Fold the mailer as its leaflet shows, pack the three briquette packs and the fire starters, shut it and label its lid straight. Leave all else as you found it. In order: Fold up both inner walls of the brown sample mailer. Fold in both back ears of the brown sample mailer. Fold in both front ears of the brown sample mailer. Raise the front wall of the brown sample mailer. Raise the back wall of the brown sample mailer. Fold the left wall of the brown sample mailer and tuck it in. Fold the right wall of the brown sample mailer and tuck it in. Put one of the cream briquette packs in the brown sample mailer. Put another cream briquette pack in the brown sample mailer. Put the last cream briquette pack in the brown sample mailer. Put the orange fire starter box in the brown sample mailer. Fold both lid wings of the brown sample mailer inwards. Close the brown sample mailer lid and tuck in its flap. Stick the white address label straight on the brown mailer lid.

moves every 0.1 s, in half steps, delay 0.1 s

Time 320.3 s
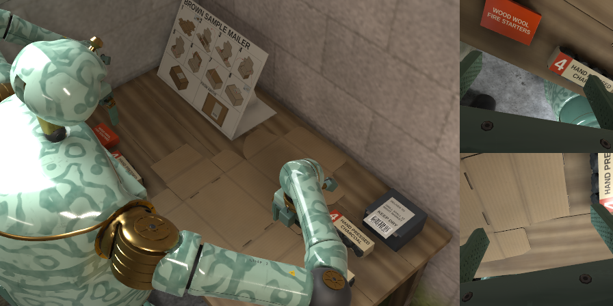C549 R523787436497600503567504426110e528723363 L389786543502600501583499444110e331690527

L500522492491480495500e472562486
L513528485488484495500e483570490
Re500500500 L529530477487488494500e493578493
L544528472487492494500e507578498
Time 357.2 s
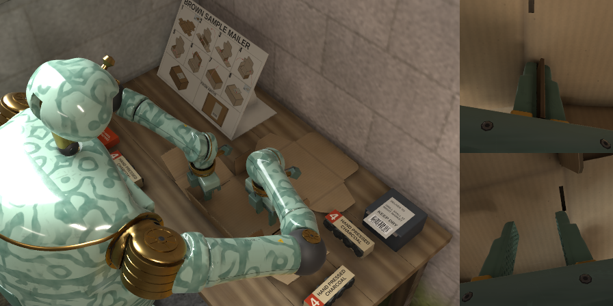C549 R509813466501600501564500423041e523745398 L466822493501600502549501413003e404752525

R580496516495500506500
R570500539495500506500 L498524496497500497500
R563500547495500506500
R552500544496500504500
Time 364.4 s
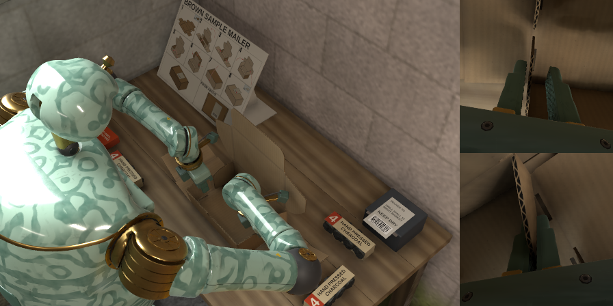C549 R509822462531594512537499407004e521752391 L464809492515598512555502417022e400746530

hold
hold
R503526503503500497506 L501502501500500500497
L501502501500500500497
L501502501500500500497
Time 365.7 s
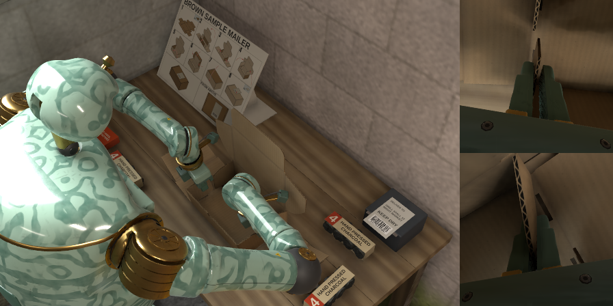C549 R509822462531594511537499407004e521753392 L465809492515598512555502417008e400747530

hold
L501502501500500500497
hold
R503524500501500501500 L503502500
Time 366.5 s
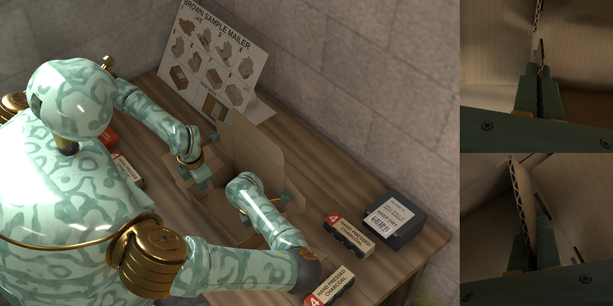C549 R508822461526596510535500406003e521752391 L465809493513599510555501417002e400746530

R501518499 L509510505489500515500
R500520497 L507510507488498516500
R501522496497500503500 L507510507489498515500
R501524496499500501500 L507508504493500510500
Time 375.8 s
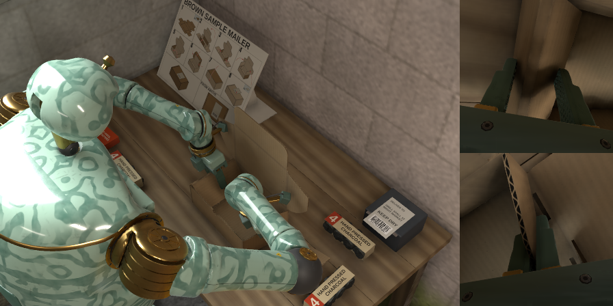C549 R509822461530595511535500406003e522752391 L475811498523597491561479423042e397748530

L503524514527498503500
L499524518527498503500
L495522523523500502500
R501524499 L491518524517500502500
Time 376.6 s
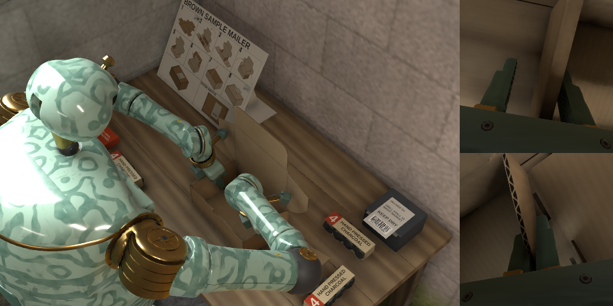C549 R509822461530595511535500406003e522752391 L473817504519596519562503422043e401749528

R507524493 L488506519
R508524491 L487508520
L491512516
L491520513503498506500
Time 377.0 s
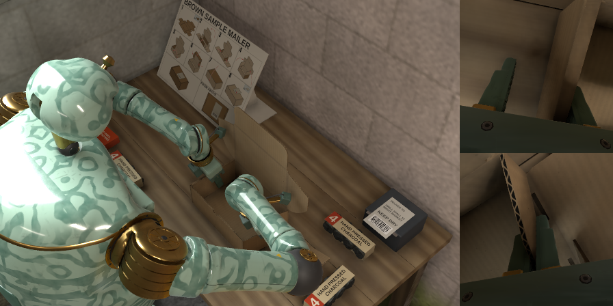C549 R509822461529595512536500407003e522752391 L472817506520596519562502422044e399749529

R507524495 L492528515
R506524497 L492534515
L494536513
R504524498 L493534510
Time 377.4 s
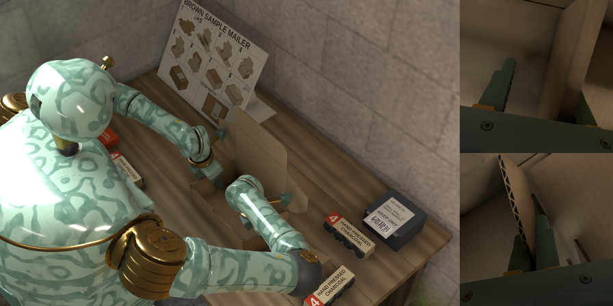C549 R509822461529595512536501407003e522752390 L472820506519596518563502422044e399750528

R503524500 L496532507
R501524501 L499532504
hold
hold
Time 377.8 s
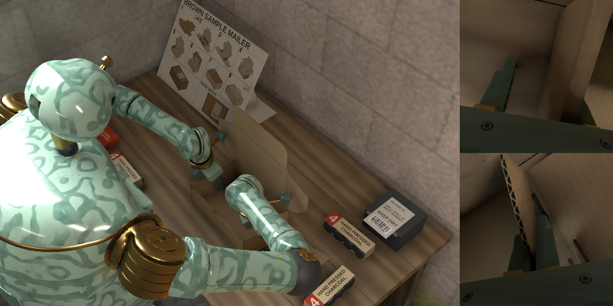C549 R509822461529595511536500407003e522752391 L472821505519597517562502422043e400751528

hold
L505518507509500502500
L507506507
L507498507
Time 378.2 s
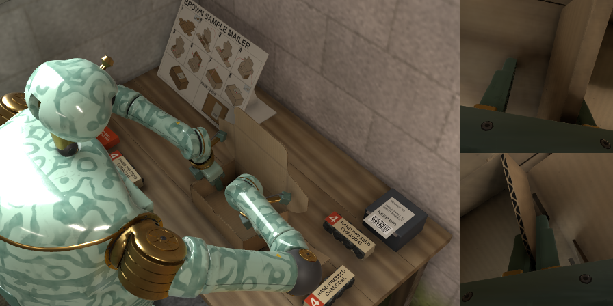C549 R509822461529595511535500407003e522752391 L472821505519597517562502421042e400751528

L506492508
R504524496 L501492511
R507524493 L496492513
R509524490 L492494517
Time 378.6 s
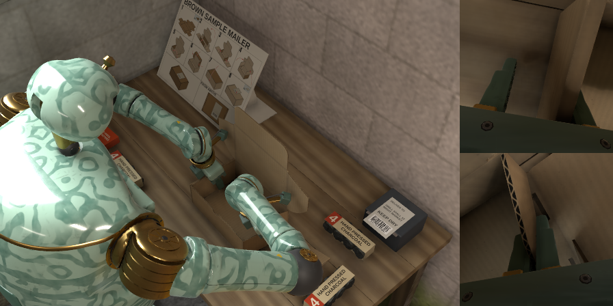C549 R509822461529595512535501406003e522752391 L472819506518596519562504421043e400750528

R511524488 L490496520
L490500520
L492500517503500503500
L492500515
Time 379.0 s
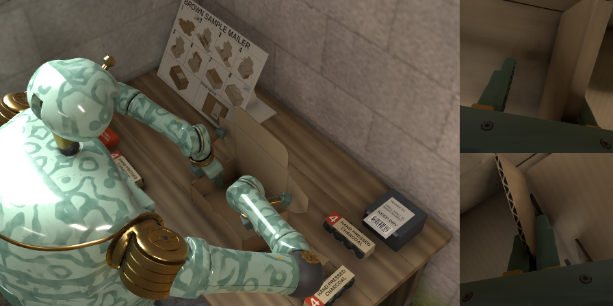C549 R509822461528595513537502407003e522752390 L472819507519596519562503421045e399749529

L492500515503500503507
hold
L492502515
L492508515
L494514513
L494516513
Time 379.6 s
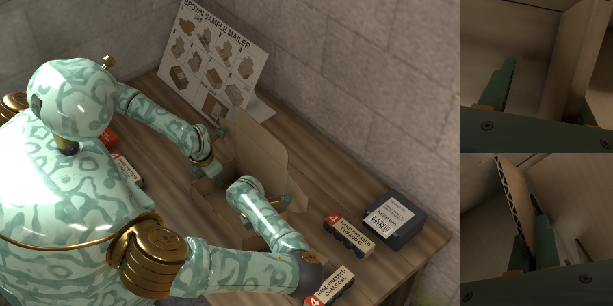C549 R509822461528595513537502407003e522752390 L472819507519596518562503421045e399750529

L494518513
R510524492 L494524513
L492528512
L494530513
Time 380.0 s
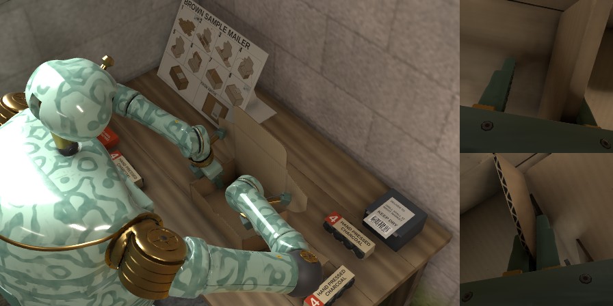C549 R509822461529595512537501407003e522752390 L472820507520596517562501421044e399750528

L494532513
hold
L494530513
hold
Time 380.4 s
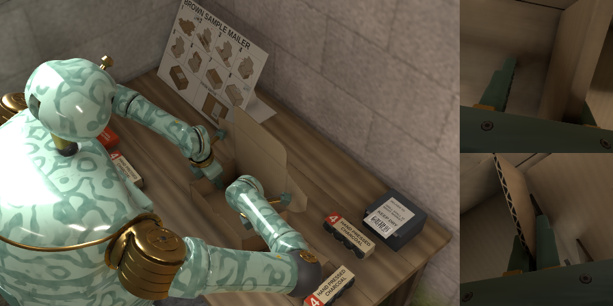C549 R509822461529595512537501407003e522752390 L472821507520597517562501421044e399751528

hold
L498516514510500504500
L499504516513502504500
L499494516517502502500
L499486516521500500500
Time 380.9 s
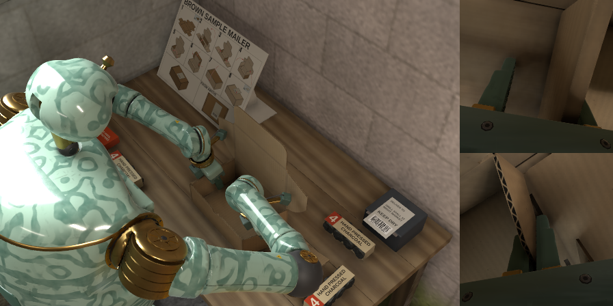C549 R509822461529595512537501407003e522752390 L472821507519597517561502421045e399751528

R511524491 L498488517523498499500
L495496520517500499500
L494504519511500499500e501494501
R512524490 L494510519
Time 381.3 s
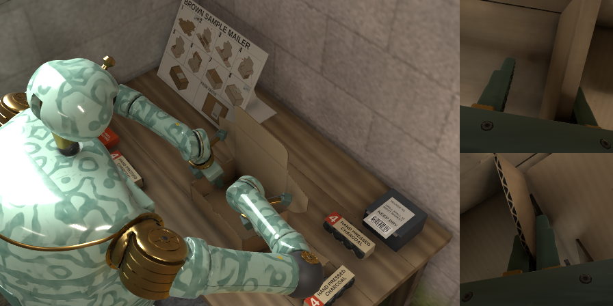C549 R509822461528595513537502407003e522752390 L472819507519595525560508420045e400750528

L494514519
L494518519510498501500
L494522519
R511524491 L494526519
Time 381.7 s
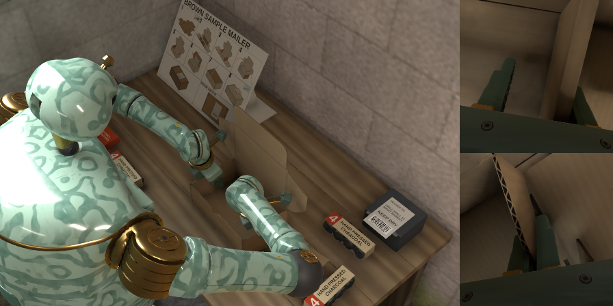C549 R509822461529595513537501407003e522752390 L472819507520595524560508420045e400750528

L494530519
L494532519
hold
hold
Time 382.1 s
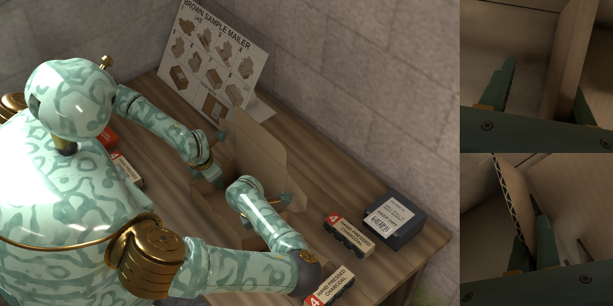C549 R509822461529595513537501407003e522752390 L472820507521595524560507420044e400750528

L492532517
L492534517
R510524492 L494534516
L494536516
R508524494 L496536513
R507524495 L498534511
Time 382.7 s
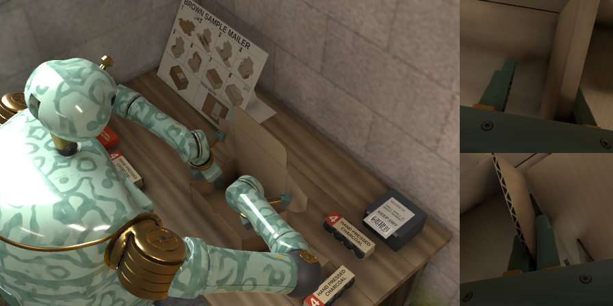C549 R509822461529595513537501407003e522752390 L472820507521595524560507420044e400750528

R506524497 L499532510
R504524498 L500532508
L502532507
R503524500 L503532506
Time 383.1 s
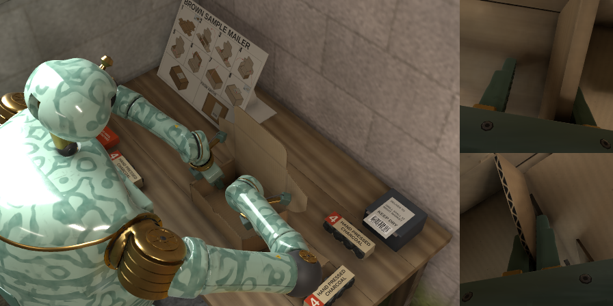C549 R509822461529595512537501407003e522752390 L472820507521595524559507420043e400750527

hold
R504524498
hold
hold
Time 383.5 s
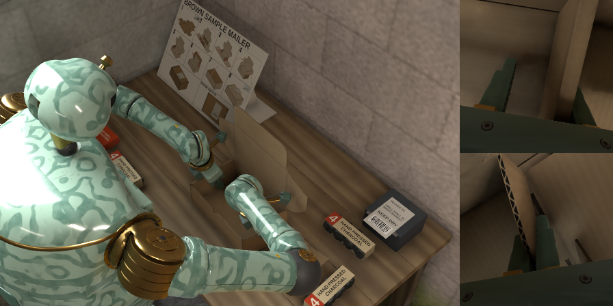C549 R509822461529595512537500407003e521752391 L473820507521595524559507420043e401750527

R500512503500502500539 L502526507
R495496506500500500500 L502520510
R496476502496492510500
R502452491492484520500
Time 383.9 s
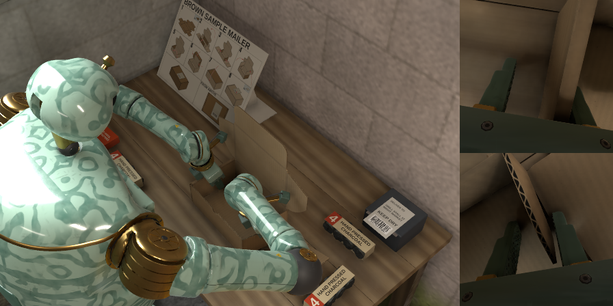C549 R508822462528595512538500407042e521752391 L473820507521595524559508419043e400750527

R506434484488478522500
R508422480488474519500
R511418473491472516500
R518424460494474513500 L502518507
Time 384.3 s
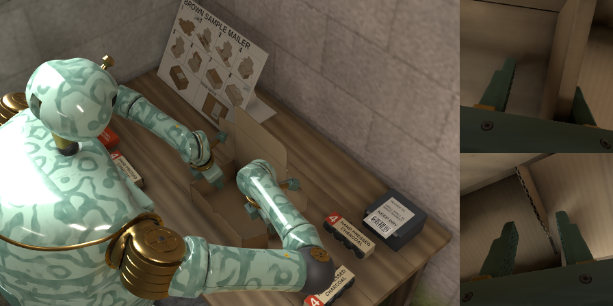C549 R509807458513599509552501415042e527744387 L473820507520595524559508419043e401750527

R534450442498482511500 L503512506
R546478426501492511500 L507504504
R553494418502498513500 L516494506
R554500417502500510500 L522490509
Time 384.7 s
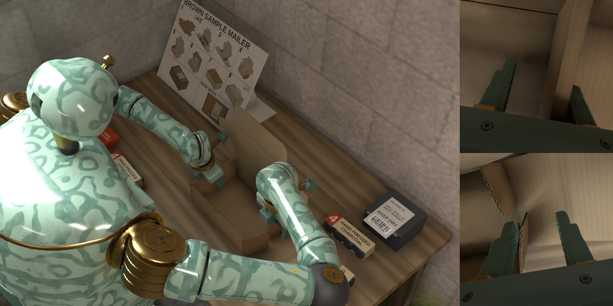C549 R516798445504599509561505421042e531736372 L473820507520594527560510420042e401750527

R550518424502500507500 L515492516
R545534433503500506500 L504496522
R536540449502500504500 L487500532
R527536465 L476500538
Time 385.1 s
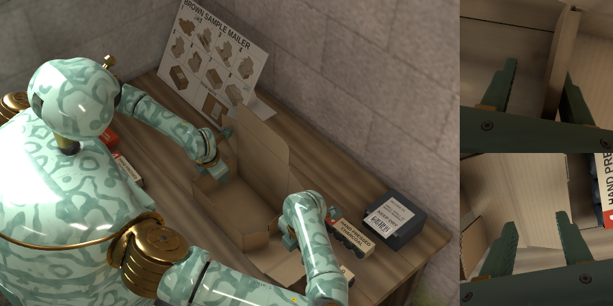C549 R526802430499599512561510421042e528734354 L476818511519594529560512421042e403749527

R515524481 L467500543
L467500543
L468502538
L473502530499500501500
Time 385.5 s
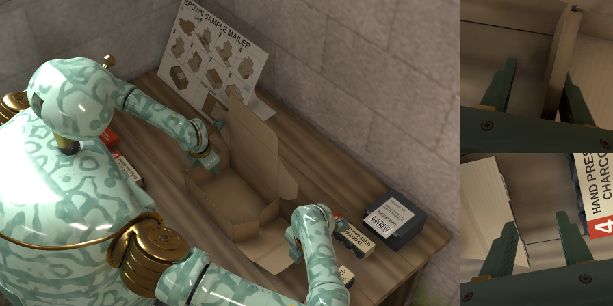C549 R529806426498599512560510421042e527734350 L469818520519594529560512421042e396748531

L476496505489500506500
L479488481479498511500
L480484468474498514500
L484484467474498514500
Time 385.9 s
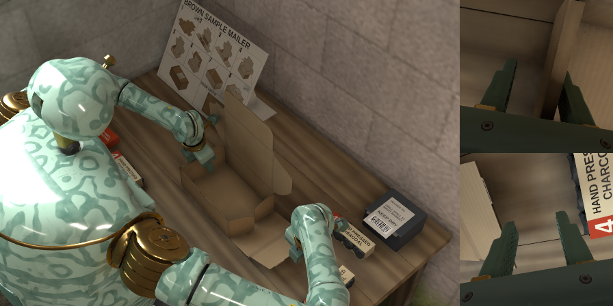C549 R529806427498599512560510421042e527734350 L464817519514597520560507421042e391746533

L486486471478498512500
L487490475482498511500
L492494485489500506500
hold
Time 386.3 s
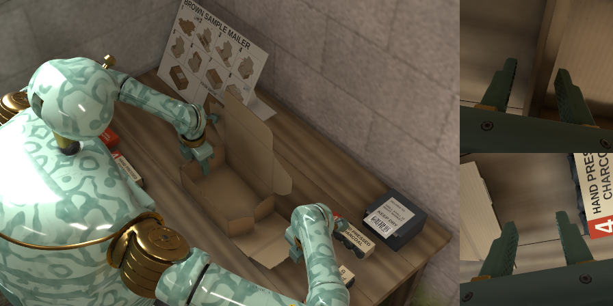C549 R529806427498599512560510421042e527734350 L462814514507600505561500421042e392744534

hold
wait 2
R499500499 L499500499
L496500499
hold
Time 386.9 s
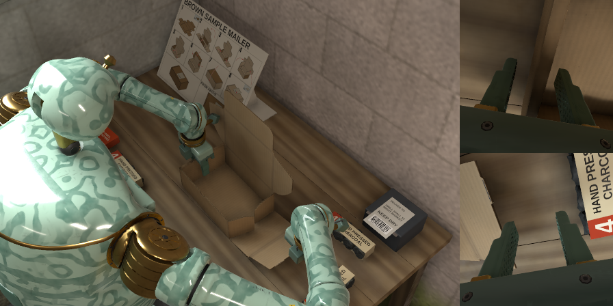C549 R529806426498599512560510421042e527734350 L462814514506600504561500421042e392743534

R499498499
hold
hold
R500528503504502504500 L499500499500502500460
R499554507510502507500 L497500500500504500460
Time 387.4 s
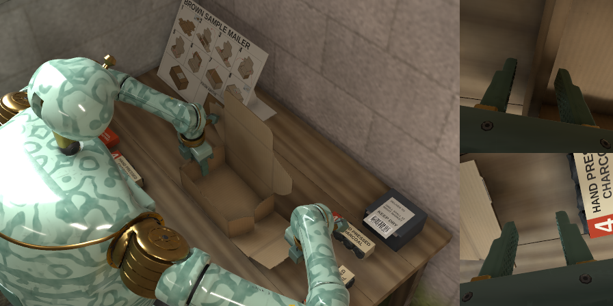C549 R529806426498599512560511421042e527734350 L461814514506600504561500421040e391743534

R494560513515502511500 L497500500500504500475
R488544519519502512500 L500498500
R480516528525502517500
R473486535529500521500
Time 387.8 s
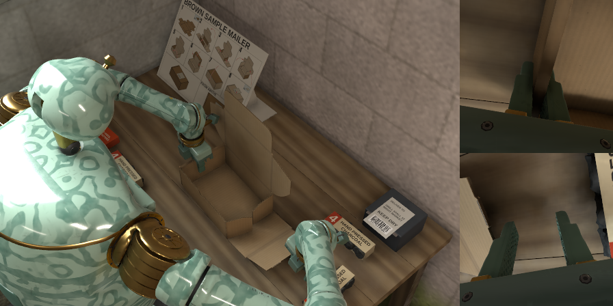C549 R527817430490597523557524422042e525739349 L461814514506600504559500419009e391743534

R472460540531500523500
R468446541529500521500
R464442548526500519500
R460442553523500516500
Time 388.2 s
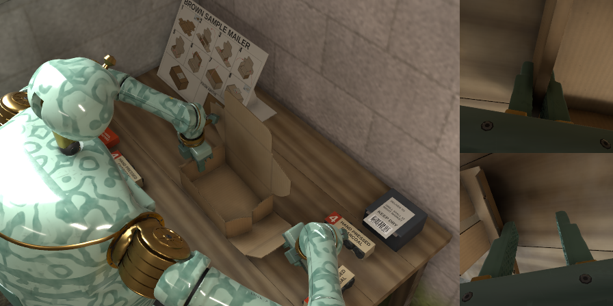C549 R521809438476588542551548429042e524739346 L461814514506600504559500419009e391743534

R457448556515500511500
R457456556506500505500
R456464560e515502546
R455472562
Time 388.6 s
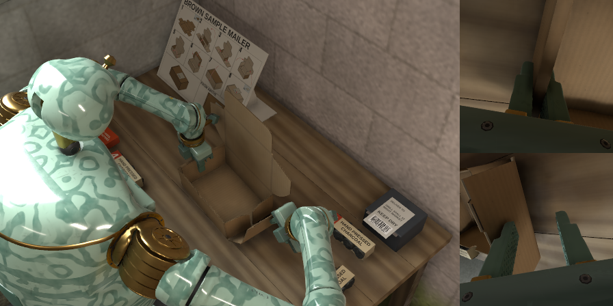C549 R513798450471582550548557434042e525739350 L461814514506600504559500419009e391743534

R456480557 L500500497
R460488553 L501500496
R465498544
R471508538 L504498496
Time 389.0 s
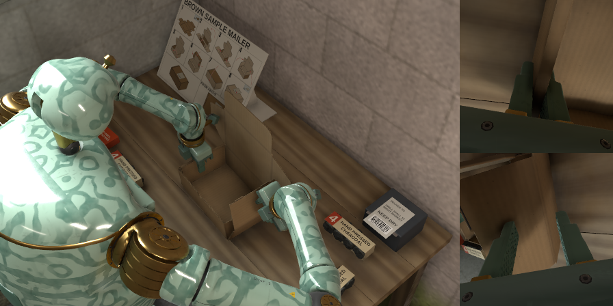C549 R504795461470582549548557434042e528741361 L461814513506600504559500419009e391743534

R475516534499500499500
R477522531496500496500 L500500500
R486526525493500493500
R492528520490500491500
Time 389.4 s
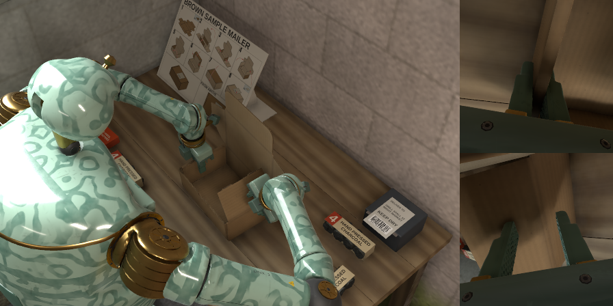C549 R499798468472583548549555433042e527744370 L462814513506600504559500419009e392743534

R498530514490500491500 L499498501
R499532510488500492500 L497498503
R500532506487500491500
R499532507485502487500 L497500503
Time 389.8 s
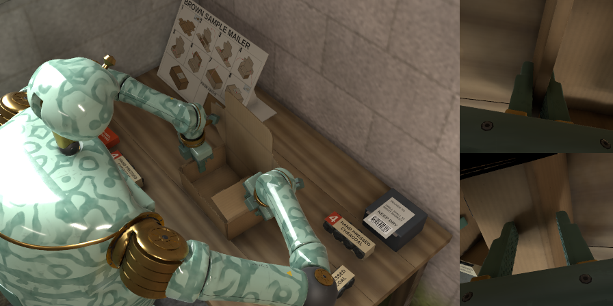C549 R498804471476588541552548429042e526746377 L461814513506600504559499419009e391743534

R496530507482502481500
R496528507480502477500
R496526507479504473500
R502526504480506468500
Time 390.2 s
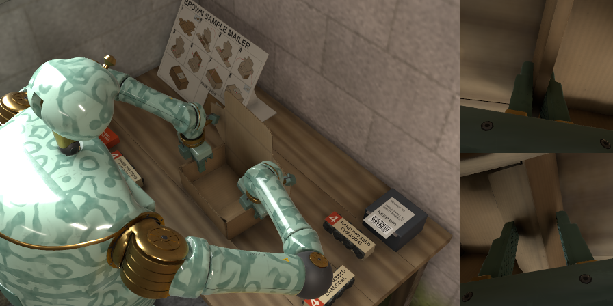C549 R497810473489595530556531423042e525747386 L461814514507600504559499419009e391743534

R506528503481504464500
R511530499484502464500
R521526489489502468500
R526522480490502475500
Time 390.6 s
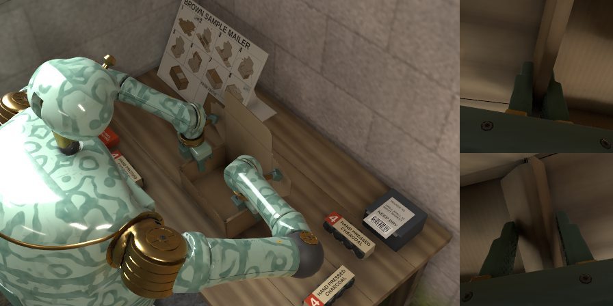C549 R499816473513597519559508420042e522747398 L461814514507600504559499419009e391743534

R523514478492500479500
R516508479491500481500
R516510479491500481500 L496500504
R519514476492500482500 L491498510
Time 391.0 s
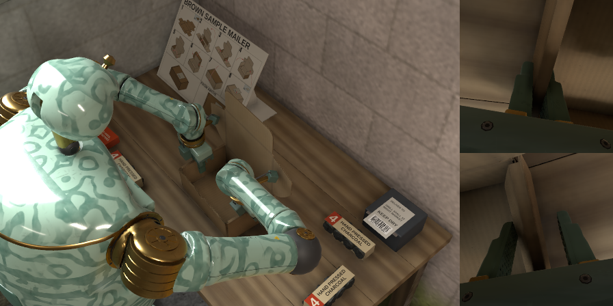C549 R501817470526595515559496420044e521747400 L462814513507600504559499419009e392744534

R523516472492500488507 L488498516
R527520468488502492500 L485498519
R528526469487502491500
R528532472 L485498522
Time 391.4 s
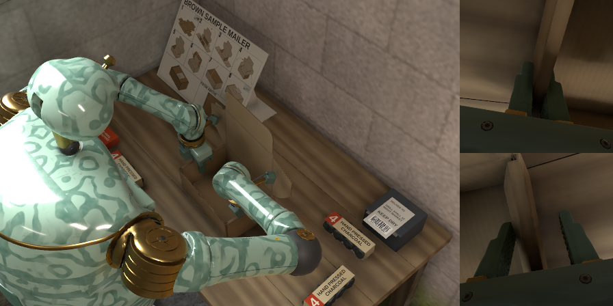C549 R502817469529594517560496420047e521747399 L462814513507600504559499419009e391744534

R526538475
R524544476
R524548476
R501498501500500500500 L501500501500500500500
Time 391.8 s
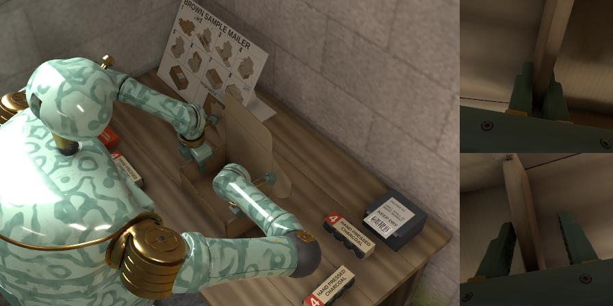C549 R502817469530594518560496420047e521748399 L461814513507600504559499419009e392744534

R501494499
R501494501500500500510
R499500499497500500505
hold
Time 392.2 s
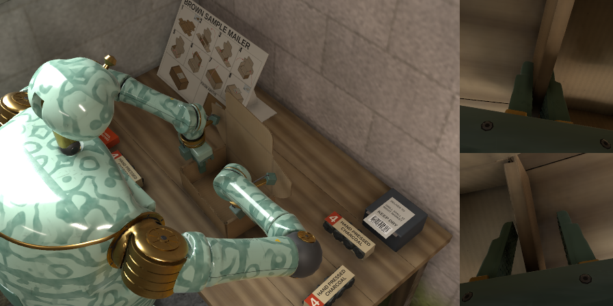C549 R502817469529594518560496420044e521748398 L462814513507600504559499419009e392744534

R500498497496500499490
R499500489488504495500 L499500501
R503500481485506492500 L496498504
R509504478 L495498509
